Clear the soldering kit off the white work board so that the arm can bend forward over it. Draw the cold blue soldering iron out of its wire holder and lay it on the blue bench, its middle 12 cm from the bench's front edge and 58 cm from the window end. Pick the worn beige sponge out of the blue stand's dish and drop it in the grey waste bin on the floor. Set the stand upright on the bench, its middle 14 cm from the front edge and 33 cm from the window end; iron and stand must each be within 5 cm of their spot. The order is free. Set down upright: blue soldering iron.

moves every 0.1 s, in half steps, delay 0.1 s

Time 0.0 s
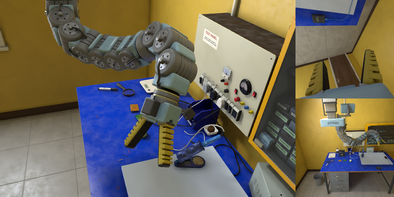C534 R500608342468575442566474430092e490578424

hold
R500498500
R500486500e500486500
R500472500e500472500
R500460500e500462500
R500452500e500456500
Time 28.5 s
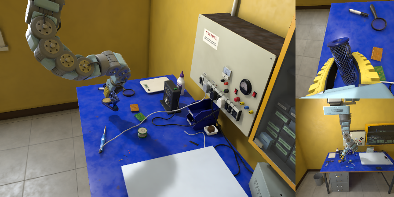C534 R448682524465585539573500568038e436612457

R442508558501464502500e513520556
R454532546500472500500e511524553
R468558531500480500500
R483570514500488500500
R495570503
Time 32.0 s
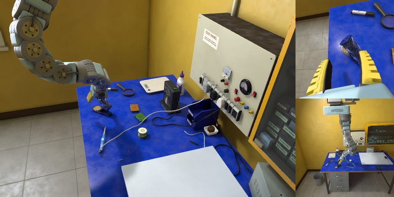C534 R429693525478582552591499540072e407615454

R473502485504538502497
R476506492506540501500
R480510499506538501493
R484514508506538501500
R488518515506538501493
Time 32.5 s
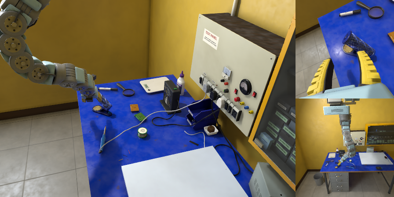C534 R423695523496579561600501505064e387613454

R493518522507538500500
R494520523507538500493
R491522523506538501500
R494520523507538500493
R495520525507538500500
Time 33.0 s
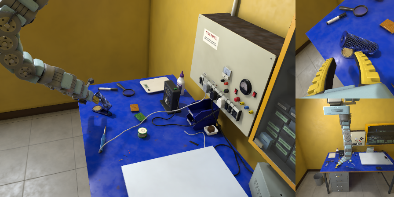C534 R421701529518575564595503470046e374614464

R494520523507536500493
R495516525507534500500
R492520520504532502494e482504534
R491518518504530502500e469500557
R491518516504526502500e466498568
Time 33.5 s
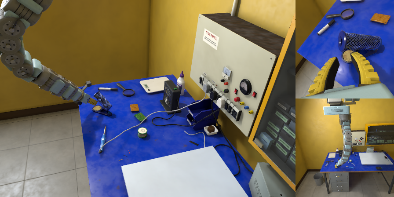C534 R420706535537571560581507442035e368616473

R492516513504524502496e472498569
R498512511503520501500e481498561
R498510511503516501500e487500549
R499506506
R501502502500502500500
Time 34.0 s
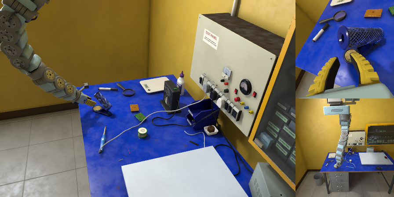C534 R418709538546569555570510429032e363615488

hold
hold
R508510504
R513518513
R519524518
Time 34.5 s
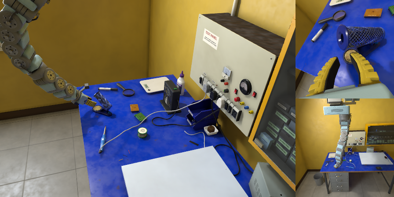C534 R421712540547569555570509429032e365617491

R515526519499500503500
R518526517
R517526515
R507524507
R498522501498498501496
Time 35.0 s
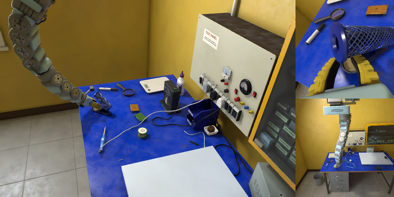C534 R424718544546569555569510429032e372621497

R504514492499498503500
R511506491502500503492
R511504488502500503500
R509504492502500503493
R509506492502500503500
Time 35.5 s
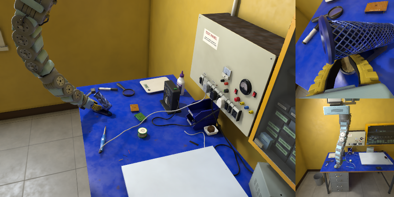C534 R426720542545569556569512429017e374623494

R507506493
R506506494501500502496
R505506497
R503504498501500502500
R503500498509500511500
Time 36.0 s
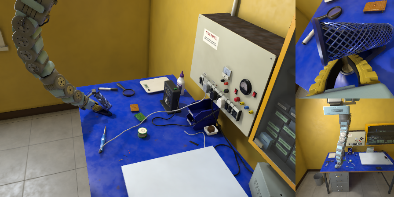C534 R427720541544569557569514429013e375623493

R501496502518500517500e522510449
R494494509511500509500
R482496519500500500512
R473500525488500489500
R475500524481500482514e467480573
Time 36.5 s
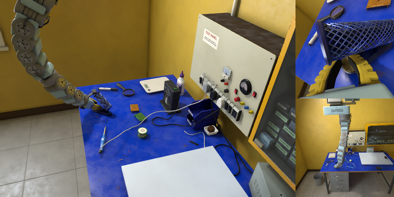C534 R424719544542569559569518430027e374623493

R478498524484500484500e474482561
R483496518491500489507
R486492514494500494500
R488488511495500496510
R498488501495500496500
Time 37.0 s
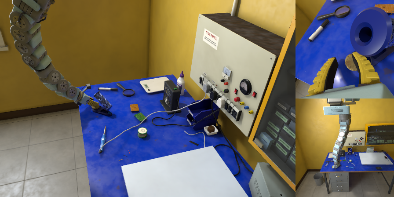C534 R419717549549570552570504429052e368619504

R508488494495500496505
R517492486
R519496482498502497500
R513498487
hold
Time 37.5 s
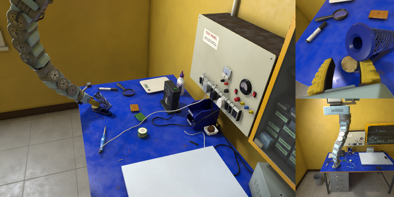C534 R422715546551570550570500428058e367618503

hold
hold
R502512496
R506522491500500500495
R507524493
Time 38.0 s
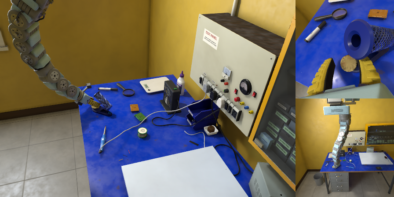C534 R423718545552570550569500428054e369619504

R504520495
R497512499
hold
hold
R497502499501500502483
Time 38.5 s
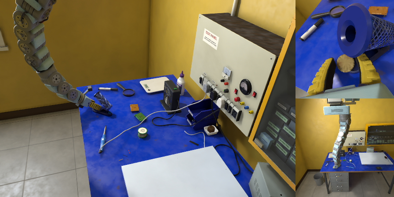C534 R423720544552570550570499428054e371621505

hold
hold
hold
hold
hold
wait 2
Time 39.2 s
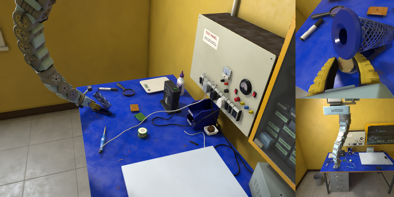C534 R423720544552570549570499428040e371621504

R497500502
R494490499
R488476493
R474462479
R464454464
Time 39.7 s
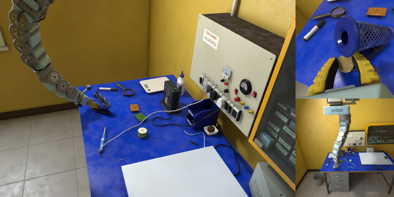C534 R420715542551570550570500429039e365617501

R457448457
R459446460
R470456470
R481468482
R494482492
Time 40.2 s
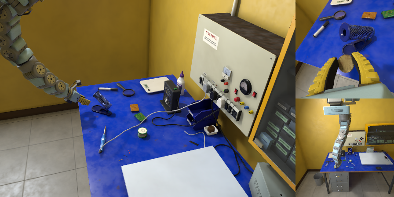C534 R411703533550570550570501429038e352607493

R498494497
hold
hold
B499500500
B495500500
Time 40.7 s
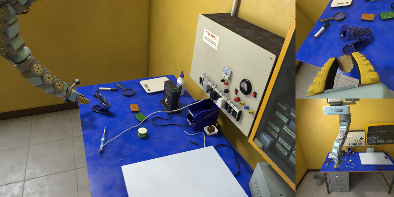C534 R411702533551570550570500428038e351606493

B488501500
B479501500
B471501500
B463502500
B455502500
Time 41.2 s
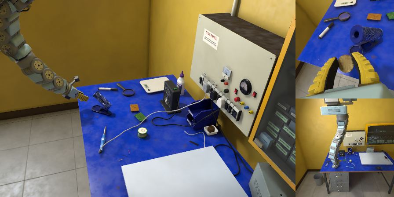C534 R407702544551570550570500428038e347606505

B449501500
B444502500
B439503501
B435503501
B433503500
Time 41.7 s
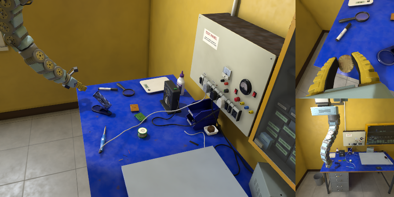C534 R396702579551570550570500429038e337606535

B432502500
B431502500
B431503500
B433503500
B436503500
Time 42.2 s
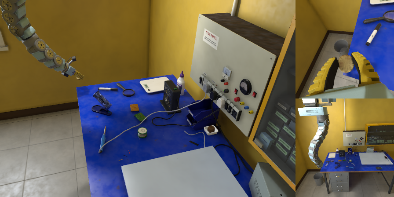C534 R384702614551570550570500428038e325606571

B440503500
B445502501
B451502501
B457502500
B464501500
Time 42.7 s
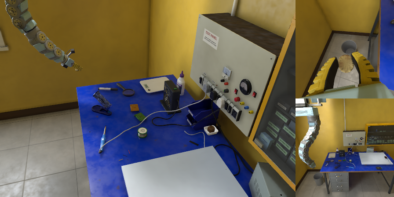C534 R375702641551570550570500429038e316606599

B472501500
B480501500
B489501500
hold
hold
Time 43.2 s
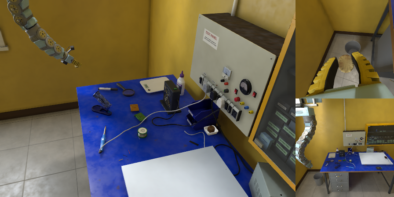C534 R373702648551570550570500428038e314606608

hold
hold
hold
R513504508498500501500
R528512517
R551520529496500505500
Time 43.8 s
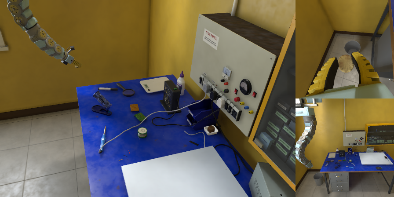C534 R375703649551570550570500429038e316608609

R563524540494500506500e560530500
R572524543494500506500e569532499
R563526544494500509500e572532503
R558524540494500506500e564526517
R551520536495500503500e550518539
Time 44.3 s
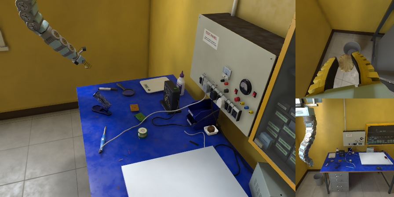C534 R393709659547575546570500428038e334616612

R543520532496500505500e542512556
R546522529494498506500
R557526534493498507500
R568530541493500507500
R574532546494500509500
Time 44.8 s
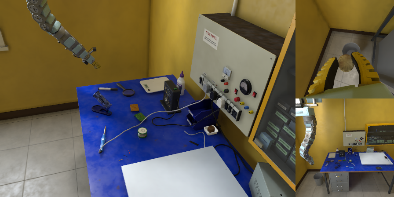C534 R409716671544579542570499428038e349619629

R576530548494500509500
R572528546494498509500
R567526539493498507500
R556522533494500506500
R544516526497500507500
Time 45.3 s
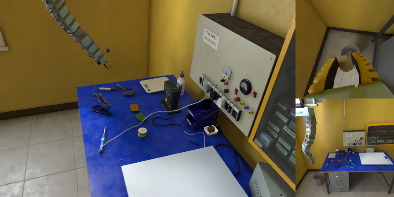C534 R428724682540584537570498428038e375622642

R531512520
R528512517498498504500
R529512514496498505500
R527510515
R521508517
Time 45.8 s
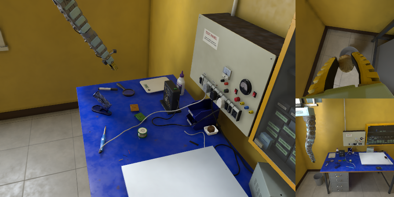C534 R436727688537586536570499429038e390622645

R520508508499500503500
R514506510
hold
R503502498
hold
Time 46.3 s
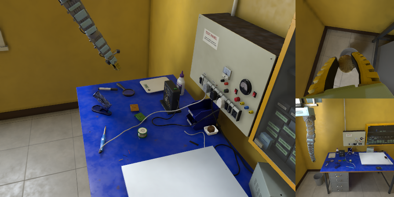C534 R439728689536586535570500429038e398624643

hold
hold
R498504501e493500512
R498514501e496510512
R498524501498500501500e497520509
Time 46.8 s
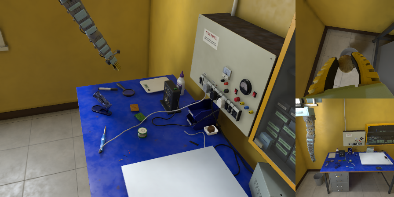C534 R439729690536586536570500429038e397624645

R504534495e502534499
R502542499e513548479
R502550499e523558470
R501552502e514554486
R499548506e507550496
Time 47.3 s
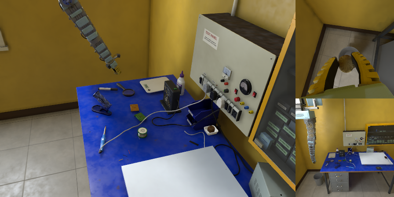C534 R439742689536587534570499429038e400637641

R501544502e501544502
R499544498e500542500
R498544501e500542500
R500544500e502544499
R500544500e502544499
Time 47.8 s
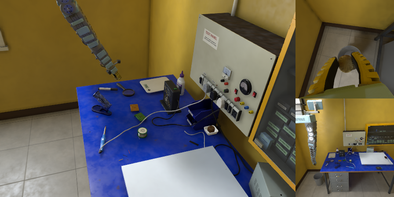C534 R439753690536587535570500429038e401649641

R502542499e500542500
R500540500e498540501
R500540500e498540501
R500544500e501544502
R500544500e502544499
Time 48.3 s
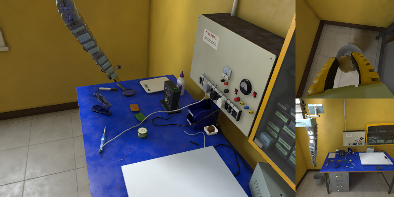C534 R439764690536587535570500429038e401661641

R501540502e501542497
R500542500e500542500
R500542500e499542498
R500540500e498540501
R500542500e498540501
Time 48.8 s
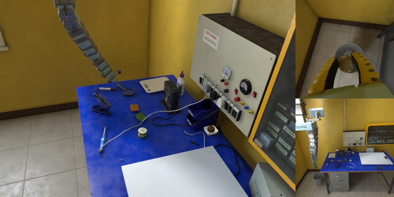C534 R439776690536587535570500429038e401673641

R498536501e493536504
R500528500e473520532
R499514503e477508530
Re489502512
R503500498e504500495
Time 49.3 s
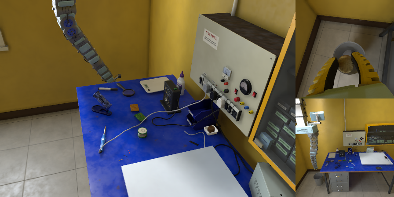C534 R439783690535587535570500429038e397678646

Re504502492
hold
hold
R502500499500500500507
hold
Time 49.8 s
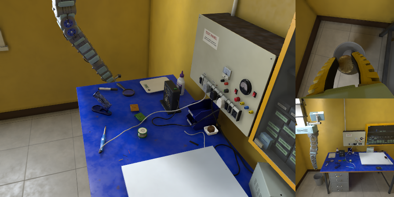C534 R439783690536587535570500429038e397678645

hold
hold
R500500500500500500515
hold
hold
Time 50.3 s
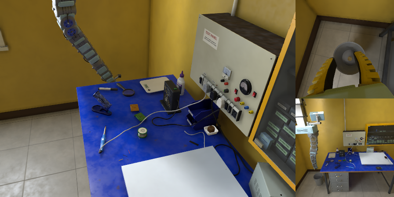C534 R439783690536587535570500429062e397678645

hold
R498500497500500500504
R492498491
R481496486
R471494478
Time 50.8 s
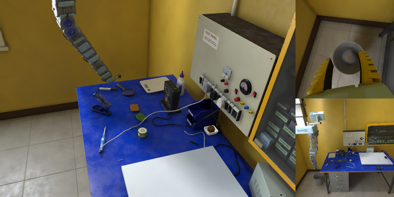C534 R438783688535587535570500429067e393677648

R462492468
R458492459
R446490452
R435486442
R432486435e411494475
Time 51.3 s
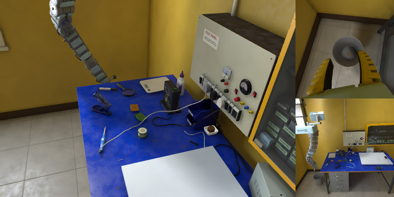C534 R427780677535587535570501429067e375673650

R437488439e417498469
R452492450e439498474
R467494469e458498485
R481498482e476498490
R489500495e491500497
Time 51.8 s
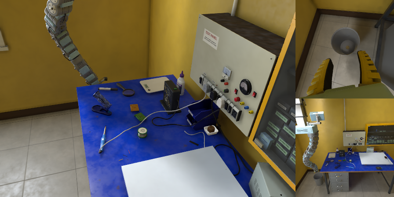C534 R413777663535587535570500429067e360672644

Re497500499
hold
hold
hold
hold
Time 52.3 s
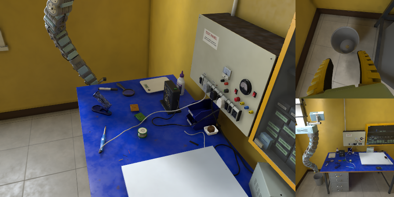C534 R413777663536587535570500429067e360672644

hold
hold
hold
hold
hold
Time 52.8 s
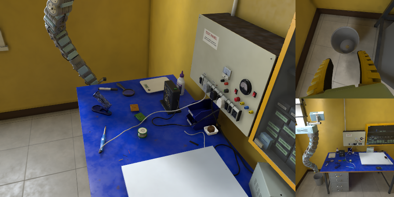C534 R413777663536587535570500429067e360672644

done
